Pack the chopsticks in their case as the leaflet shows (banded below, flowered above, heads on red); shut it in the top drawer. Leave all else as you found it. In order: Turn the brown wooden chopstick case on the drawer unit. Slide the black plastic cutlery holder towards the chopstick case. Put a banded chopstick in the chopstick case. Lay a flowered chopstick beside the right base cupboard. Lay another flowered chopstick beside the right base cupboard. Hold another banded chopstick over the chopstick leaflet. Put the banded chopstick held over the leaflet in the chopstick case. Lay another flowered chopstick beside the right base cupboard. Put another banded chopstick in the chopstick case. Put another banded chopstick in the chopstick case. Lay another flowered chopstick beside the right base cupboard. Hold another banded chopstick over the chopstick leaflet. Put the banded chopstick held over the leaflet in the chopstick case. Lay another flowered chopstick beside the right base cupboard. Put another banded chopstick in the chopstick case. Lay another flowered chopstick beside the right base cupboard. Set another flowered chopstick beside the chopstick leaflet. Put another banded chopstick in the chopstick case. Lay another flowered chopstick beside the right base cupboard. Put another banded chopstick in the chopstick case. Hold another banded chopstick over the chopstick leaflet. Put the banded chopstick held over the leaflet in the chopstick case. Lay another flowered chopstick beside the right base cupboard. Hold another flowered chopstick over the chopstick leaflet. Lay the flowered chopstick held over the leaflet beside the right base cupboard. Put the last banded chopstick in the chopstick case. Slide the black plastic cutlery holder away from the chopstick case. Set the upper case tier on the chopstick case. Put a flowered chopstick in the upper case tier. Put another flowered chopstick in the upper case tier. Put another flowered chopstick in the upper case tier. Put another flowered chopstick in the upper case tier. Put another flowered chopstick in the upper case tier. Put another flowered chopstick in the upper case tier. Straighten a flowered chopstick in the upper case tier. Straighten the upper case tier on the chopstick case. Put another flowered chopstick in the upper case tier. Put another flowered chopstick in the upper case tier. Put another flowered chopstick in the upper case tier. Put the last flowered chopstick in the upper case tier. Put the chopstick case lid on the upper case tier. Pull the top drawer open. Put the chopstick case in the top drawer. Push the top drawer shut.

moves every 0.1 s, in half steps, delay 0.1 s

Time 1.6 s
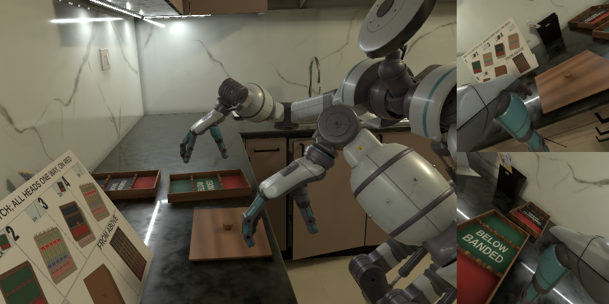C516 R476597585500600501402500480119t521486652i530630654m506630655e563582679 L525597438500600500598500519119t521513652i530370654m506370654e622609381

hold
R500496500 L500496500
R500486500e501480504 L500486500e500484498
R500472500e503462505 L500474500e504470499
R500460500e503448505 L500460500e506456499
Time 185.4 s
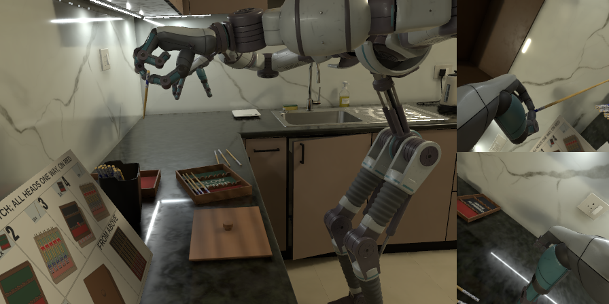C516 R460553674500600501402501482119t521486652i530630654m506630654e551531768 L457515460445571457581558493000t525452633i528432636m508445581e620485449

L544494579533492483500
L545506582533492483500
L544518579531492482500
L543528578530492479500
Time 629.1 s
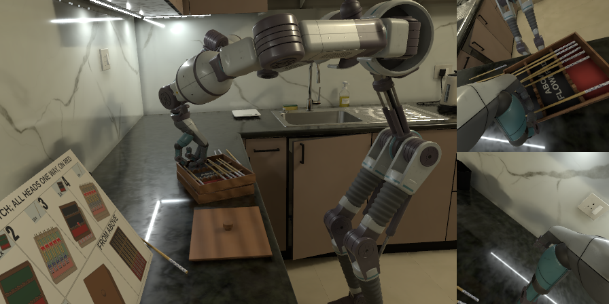C516 R460553674500600501402500482119t521486652i530630654m506630654e551531768 L460601569464591478422458454000t524456633i527428635m509446588e533499504

L502488501i500500501m500500502
L503476502
L502460501m500500501e506472494
L502456501
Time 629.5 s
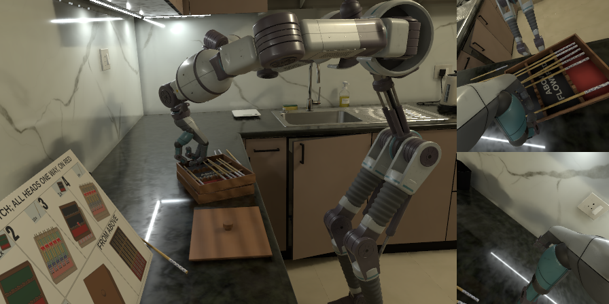C516 R460553674500600501402500482119t521486652i530630654m506630654e551531768 L460598570464591478422458454000t524457633i527427636m509446592e533498504

L507456507504500493500
L520466517508500484500
L527474525510500478500
L533482531512502474500
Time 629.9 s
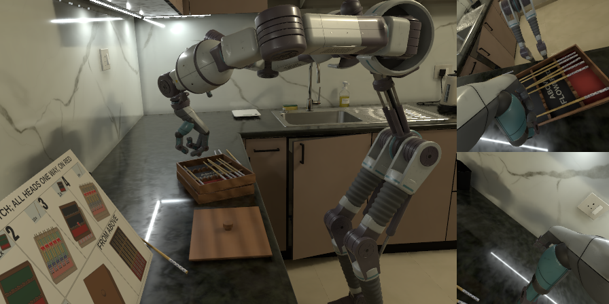C516 R460553674500600501402500482119t521486652i530630654m506630654e551531768 L463590571469593481420463453000t524457633i527427636m509446592e534495503

L536492533513502473500m500500501e492518512
L539500532516502472500e492520512
L537510531516504472500
L537516531517504473500
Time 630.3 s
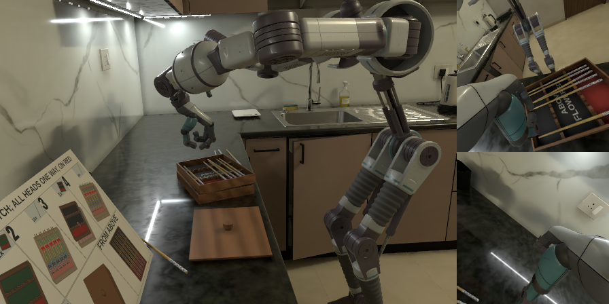C516 R460553674500600501402500482119t521486652i530630654m506630654e551531768 L471587578486599490414483451000t524457633i527427636m509446593e532498505

L532520528515504477500
L526520522513502480500
L517522514509502487500
L508520505
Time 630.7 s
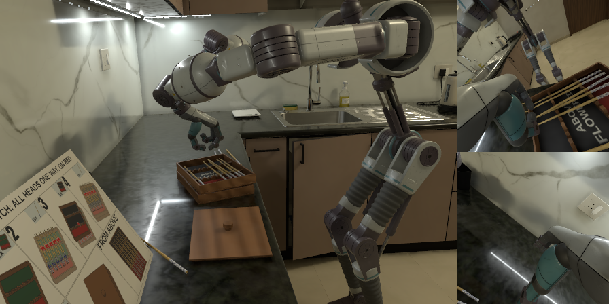C516 R460553674500600501402500482119t521486652i530630654m506630654e551531768 L478591584503600501412503453000t524457633i527427636m509446593e531506507

L502514501
L497508501
L497506501
L500504500
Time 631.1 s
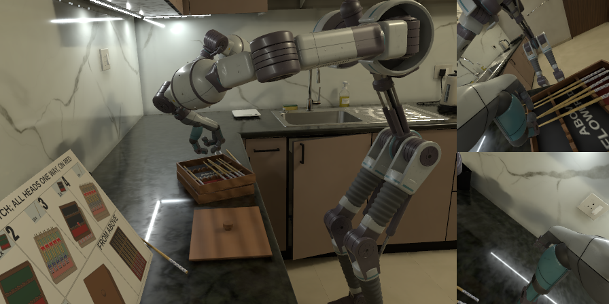C516 R460553674500600501402500482119t521486652i530630654m506630654e551531768 L479594585505600503412506453000t524457633i527427636m509446593e531509508

hold
hold
hold
L498518499502498497500e497506505
L498536499503498495500
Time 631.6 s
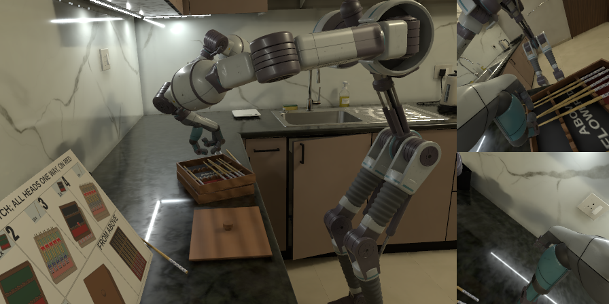C516 R460553674500600501402500482119t521486652i530630654m506630654e551531768 L479595585505600503412506453000t524457633i527427636m509446593e531509508

L498536499
L498520499501500498500
L498510499
L502510501
